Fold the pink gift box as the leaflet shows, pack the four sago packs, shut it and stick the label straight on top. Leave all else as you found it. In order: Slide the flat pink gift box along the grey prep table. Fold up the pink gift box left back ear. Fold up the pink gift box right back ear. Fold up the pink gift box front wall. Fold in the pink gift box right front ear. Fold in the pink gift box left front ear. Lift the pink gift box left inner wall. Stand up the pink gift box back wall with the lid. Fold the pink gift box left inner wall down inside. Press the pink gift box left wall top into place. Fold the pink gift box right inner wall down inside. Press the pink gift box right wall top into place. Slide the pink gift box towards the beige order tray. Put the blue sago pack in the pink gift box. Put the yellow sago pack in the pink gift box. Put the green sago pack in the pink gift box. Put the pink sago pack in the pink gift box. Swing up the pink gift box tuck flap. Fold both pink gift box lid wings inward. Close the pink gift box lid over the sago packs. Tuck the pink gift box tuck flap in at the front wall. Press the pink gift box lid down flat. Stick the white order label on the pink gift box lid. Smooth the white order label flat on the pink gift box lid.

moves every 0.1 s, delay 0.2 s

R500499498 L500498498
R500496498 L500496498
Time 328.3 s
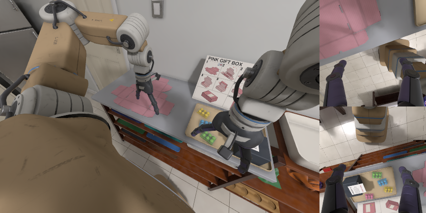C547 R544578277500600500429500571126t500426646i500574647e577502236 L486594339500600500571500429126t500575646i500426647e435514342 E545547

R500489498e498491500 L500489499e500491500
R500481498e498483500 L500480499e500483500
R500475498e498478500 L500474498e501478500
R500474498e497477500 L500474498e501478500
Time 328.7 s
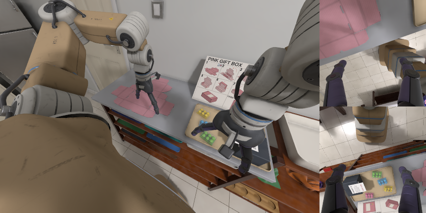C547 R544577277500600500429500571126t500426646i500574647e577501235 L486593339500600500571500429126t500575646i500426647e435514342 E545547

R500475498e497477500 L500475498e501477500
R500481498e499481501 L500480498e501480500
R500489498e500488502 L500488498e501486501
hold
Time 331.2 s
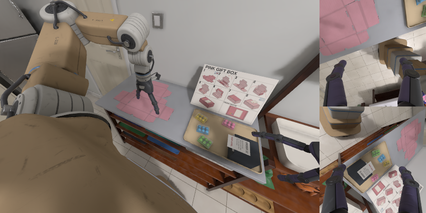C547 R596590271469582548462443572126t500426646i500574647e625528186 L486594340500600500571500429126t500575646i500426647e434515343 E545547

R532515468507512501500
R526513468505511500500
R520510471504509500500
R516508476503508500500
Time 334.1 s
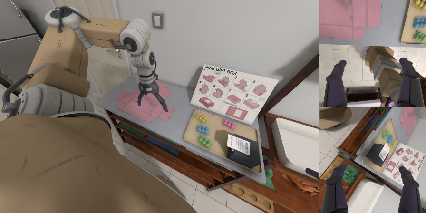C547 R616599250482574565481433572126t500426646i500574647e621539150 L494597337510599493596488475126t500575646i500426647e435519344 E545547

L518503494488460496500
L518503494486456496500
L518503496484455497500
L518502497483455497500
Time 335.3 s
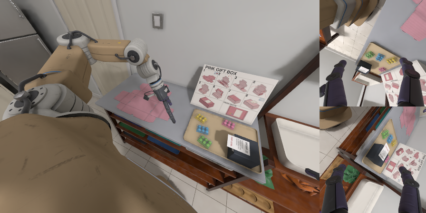C547 R615599250482574565481433572126t500426646i500574647e621539150 L519601335550584480476536590126t500575646i500426647e430534345 E545547

L508498505480469500500
L507498505481472500500
L506498505482475500500
L504498505485480500500
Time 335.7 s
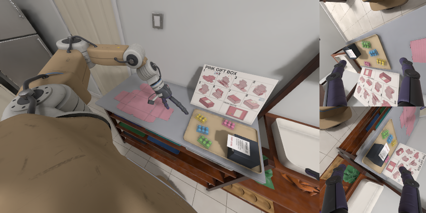C547 R616599250482574565481433572126t500426646i500574647e621539150 L524600337559578481439559553126t500575646i500426647e428536344 E545547

L503498504488484500500
L502498502491488500500
L501498501494491500500
hold
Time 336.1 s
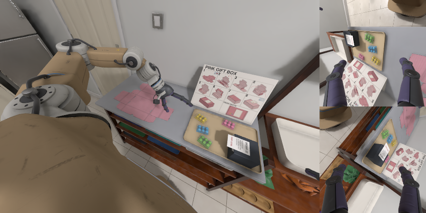C547 R616599250482574565481433572126t500426646i500574647e621539150 L526600339564575482429566524126t500575646i500426647e427538344 E545547

L499498500499499500500
hold
L500499499
hold
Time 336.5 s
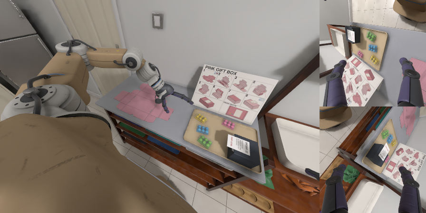C547 R616599250482574565481433572126t500426646i500574647e621539150 L526600340564574482428567519126t500575646i500426647e427538344 E545547

Rt500499500i500501500
Rt500494497i500507497
Rt500484490i500516491
Rt500476483i500523485
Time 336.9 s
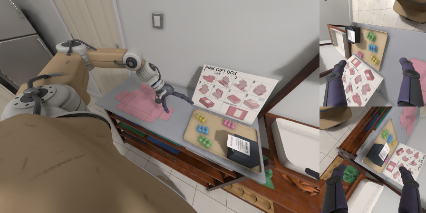C547 R616599250482574565481433572126t500424646i500576646e621539150 L526600340564574482428567519126t500575646i500426647e427538344 E545547

Rt500479483i500522484
Rt500488489i500515489
hold
hold
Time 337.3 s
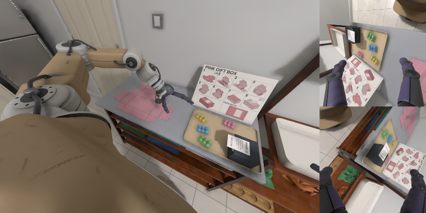C547 R616599250482574565481433572126t500399627i500599631e621539150 L526600340564574482428567519126t500575646i500426647e427538344 E545547

hold
E496500
E477501
E447503
E414504
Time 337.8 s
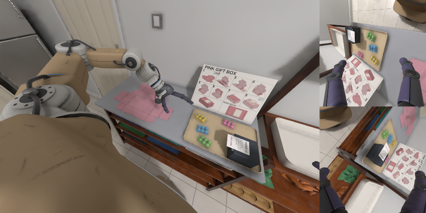C547 R614599256479574564477433571126t500399626i500602629e625539156 L520600341565574486427567515126t500575646i500426647e421538340 E542547

E388505
E378505
E385505
E407505
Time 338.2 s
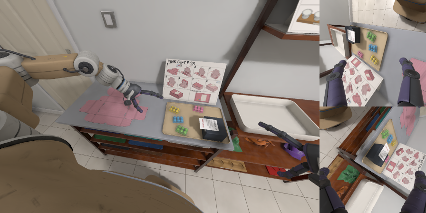C548 R593599297456574550451433556126t500399626i500602629e642539210 L474599339566574512427567486126t500575646i500426647e383538299 E519548

E442503
hold
hold
hold
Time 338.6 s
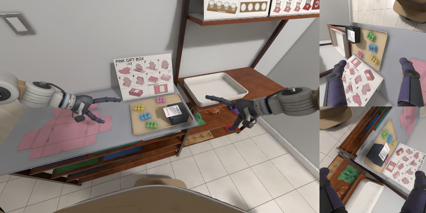C549 R566598323442574534436433537126t500399626i500602629e640538256 L439599324558574533435567463126t500575646i500426647e365537257 E500549

hold
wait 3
B500503501
B500510503
B499518505
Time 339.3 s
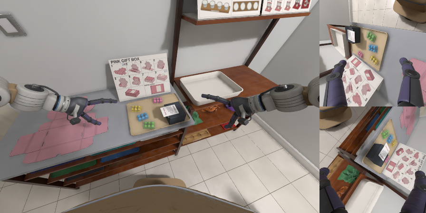C549 R565598323442574533436433537126t500399626i500602629e639538257 L438599323558575533436567462126t500575646i500426647e365537256 E500549

B499526508
B498534510
B498540512
B498547514
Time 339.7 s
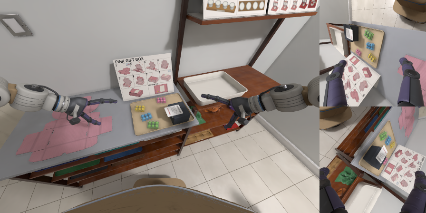C549 R565598323442574533436433537126t500399626i500602629e639538257 L438599323558575533436567462126t500575646i500426647e365537256 E500549

B497552515
B497556517
B497561519
B496566520
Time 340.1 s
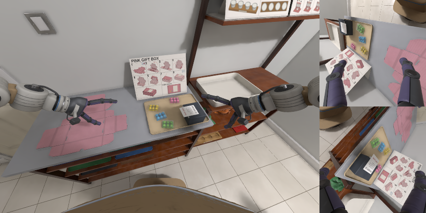C549 R565598323442574533436433537126t500399626i500602629e636538257 L438599323558575533436567462126t500575646i500426647e361537255 E500549

B496568520
B496570521
B496570521
B496569520
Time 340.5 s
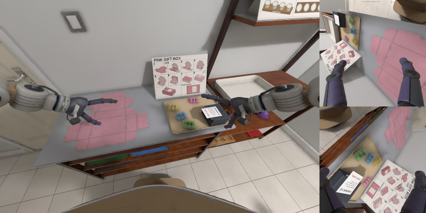C549 R565598323442574533436433537126t500399626i500602629e635538258 L438599323558575533436567462126t500575646i500426647e361537254 E500549

B496570521
B496566520
B496564519
B497561518
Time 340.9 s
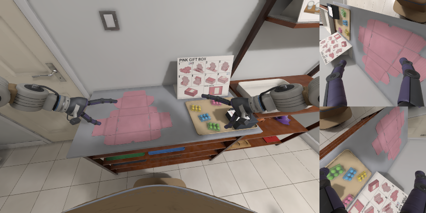C549 R565598323442574533436433537126t500399626i500602629e640538256 L439599323558574533436567462126t500575646i500426647e366537256 E500549

B497556517
B497550515
B498545513
B498538511
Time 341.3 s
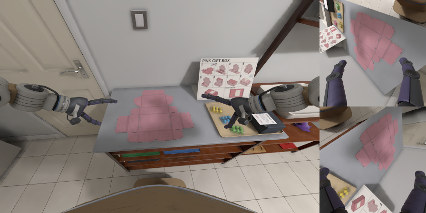C549 R565598323442574533435433537126t500399626i500602629e638538257 L439599323558574533436567462126t500575646i500426647e363537255 E500549

L502498499 B498532510
B499524508
B499517505
B500509502
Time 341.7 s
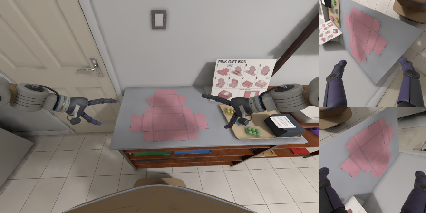C549 R566598323442574533436433537126t500399626i500602629e639538257 L439599323558574533436567462126t500575646i500426647e365537256 E500549

hold
hold
hold
hold
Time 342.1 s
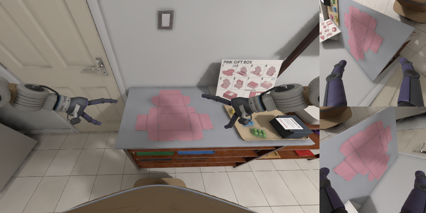C549 R565599323442574533436433537126t500399626i500602629e640538256 L439599323558574533436567462126t500575646i500426647e365537256 E500549

hold
hold
hold
R505507504t500505505i500494504 L506506503500499500500t500495500i500505500
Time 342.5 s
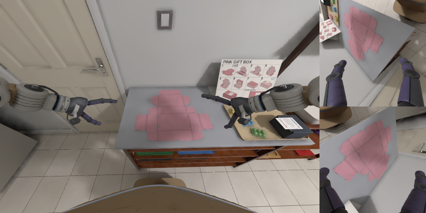C549 R565598323442574533436433537126t500399626i500602629e640538257 L438599323558574533436567462126t500575646i500426647e365537256 E500549

R510514509500501500500t500511510i500488508 L511514508t500495502i500508503
R512517512t500512510i500487508 L512517510500499501500t500497500i500504500
R512517512500501499500t500514511i500488508 L512517510500498501500t500491499i500509499
R512517511t500514509i500490506 L512517509t500491499i500508499
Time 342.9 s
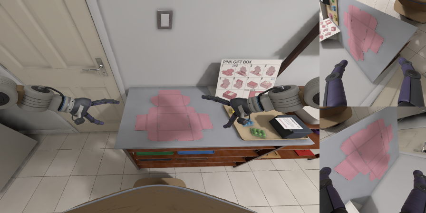C549 R568603326442574533436433538126t500406633i500595634e639540258 L441603326558575533436567462123t500570647i500431648e368539261 E500549

R511516511500501499500t500513508i500487508 L512516509500498500500t500491499i500509499
R512517511500502499500t500512505i500487507 L512516509t500493500i500504500
R511517511t500509503i500489506 L512516510501498501500t500494500i500509500
R511517511t500506501i500490503 L512516510501498501500t500494500i500510500
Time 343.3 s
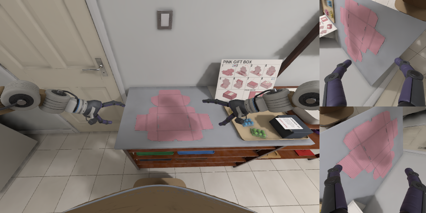C549 R573611332443575534436434539126t500422644i500581642e637543261 L447611331556575534437566460102t500560646i500441647e372543268 E500549

R512516512500501499500i500490501 L511517509500498500500t500493500i500511500
R511517511500502499500t500503500i500487501 L511517509500498500500t500493500i500509500
R511516511t500506500i500488500 L511516509500498501500t500493500i500509500
R511516511t500510500i500488500 L512516510500498501500t500493500i500504500
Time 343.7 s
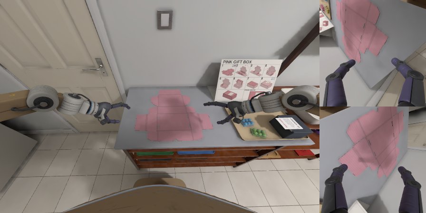C549 R579620338444576534436435540119t500430646i500566647e635546264 L453620336555576536437565458081t500551646i500453647e377548274 E500549

R511517511500501499500t500510500i500488500 L512517510500498500500t500493500i500509500e516509514
R511517511500502499500t500508500i500488500 L511516509500498500500t500493500i500505500
R511516511t500506500i500488500 L512516509501498501500t500493500i500510500
R511516511500501499500t500506500i500488500 L512516510501498501500t500489500i500510500
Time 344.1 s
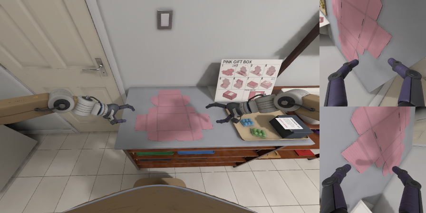C549 R583627343445576535436435541095t500441646i500553647e632550268 L457627340553576537438565456067t500543646i500460647e384552279 E500549

R510515511t500507500i500488500 L510515509500498500500t500489500i500505500
R506509506t500509500i500488500 L506509505t500495500i500505500
R501502501500501499500t500509500i500488500 Lt500498499i500505499
R499498498t500509500i500495500 Lt500494498i500512497
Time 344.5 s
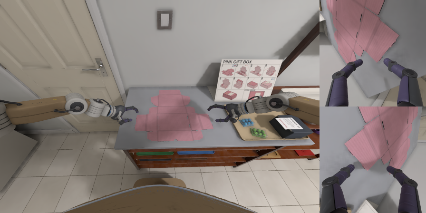C549 R588635348446576535436435542073t500449646i500539647e627553272 L462635345552577538438564454046t500531646i500468647e389556283 E500549

Rt500509500i500495500 Lt500499500i500501500
Rt500511500 Lt500496500i500504499
Rt500512500 Lt500501501i500496501
Rt500503499i500494499 L499498499
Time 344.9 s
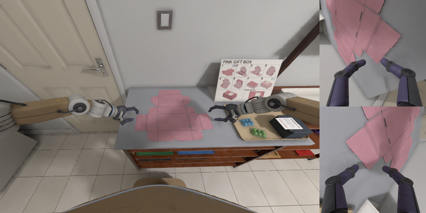C549 R588635348446577535436436542053t500461646i500531647e627553273 L462635345552576538439564454037t500528645i500475646e389556283 E500549

R498498499t500509498i500483496
Rt500504499i500496499
Rt500510499i500492498 L499498498
Rt500499501i500509502 Li500499500
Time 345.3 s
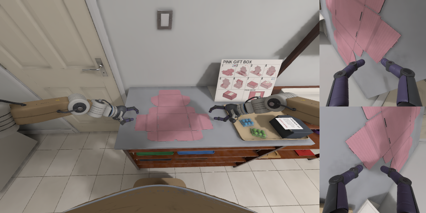C549 R588635348446577535436436542030t500472645i500519645e627553273 L462635345552577538439564454039t500528646i500472646e389556283 E500549

hold
R499502499 L500503499
R498509499i500504501 L500510499
R498514499 L501514499
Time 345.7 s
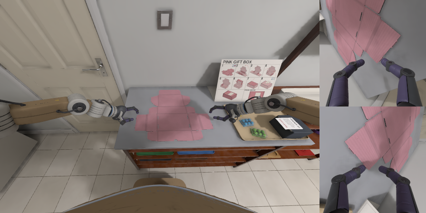C549 R588636348446577535436436542038t500472646i500527646e627553273 L462635345552577538439564454040t500528646i500472646e389557283 E500549

R498515499i500501500 L502515499
R497511499 L503511499
R494504499 L505504499
R492500498 L507500499
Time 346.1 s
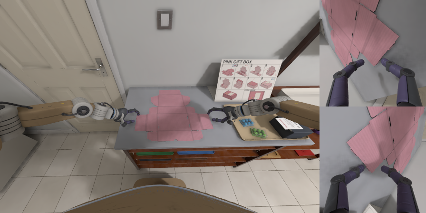C549 R587642348446577535436436542039t500473646i500528647e625557274 L463642345552577538438564454040t500528646i500472646e392561283 E500549

R490500498t500497501 L508499499t500501500
R486500494 L500499494
R475500485t500497501e504500496 L488499486
R467501478t500497501e506501493 L479500479e480495487
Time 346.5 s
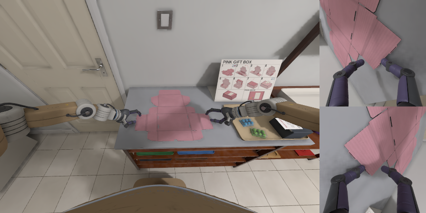C549 R585642348447577536436436542040t500472645i500528647e625557274 L465642345551577539438564454041t500529646i500472646e392561283 E500549

R464501475e505502492 L475500477
R465501475 L475500477t500499501
R466502476 L475501478t500498501
R466502476t500499502 L475501477
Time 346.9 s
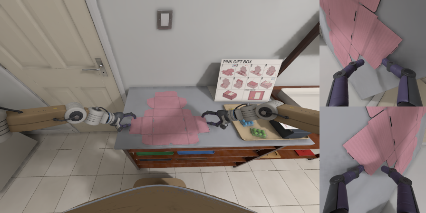C549 R573642340448578536435437542042t500470645i500528647e628556271 L453641336551577539438564455043t500531646i500472646e382558276 E500549

R466502476 L475500477t500498500
R473502481t500499502 L482500482
R484502488 L493500491
R495502495 L498500497
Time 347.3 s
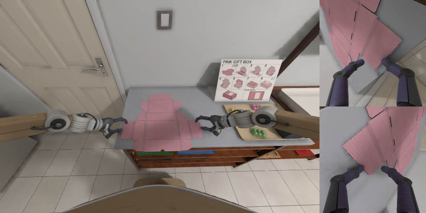C549 R562642332448578536435437542041t500471646i500528647e629558269 L443642328551577539438564454041t500530646i500472646e374556267 E500549

R504502497 L493500498
R507502497500500502500 L491500498
R505500498t500495501 L494499499
Rt500494501
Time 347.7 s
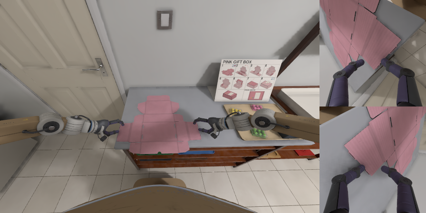C549 R562642330447577535436436542037t500474646i500528647e630558268 L440642327552577538438564454039t500527646i500472646e373556265 E500549

R502500499t500493500 Lt500502500
hold
Rt500493500
Rt500493501
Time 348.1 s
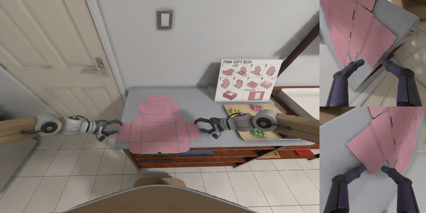C549 R563642330446576536436435542039t500473645i500528647e630558268 L439642327552576538439564454041t500529646i500472646e373556265 E500549

Rt500493501 L501498499
hold
Rt500493502 L501498499
Rt500492502
hold
R500499499500499499500 L501498499
R493489501502493498500 L502492502
R485479504505485496500 L503486505500501500500
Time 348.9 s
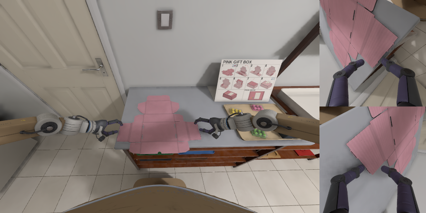C549 R563642331446577535436436542041t500471646i500528647e630558268 L439642327552577538439564454041t500529646i500472646e373556265 E500549

R478483506509478494500t500501500 L505486507500502500500
R475494505510473493500t500503499 L507489509500502500500
R475500504511471492500t500507498i500493499e477495527 L508493510500502500500
R475500504512470492500t500505499i500499500 L510495512500502500500
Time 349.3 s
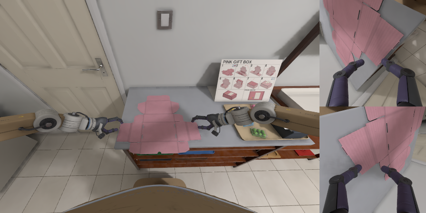C549 R554636333443578527422438512045t500467647i500528647e625556275 L441637330553577537438564456041t500529646i500472646e374554267 E500549

R475500504511471492500t500505499i500494499 L511497512
R475501504511471492500t500500501i500501500 L511498512500502501500
R474501505512471492500t500500501i500502500 L511499511
R474500505512471492500 L511499512500502500500
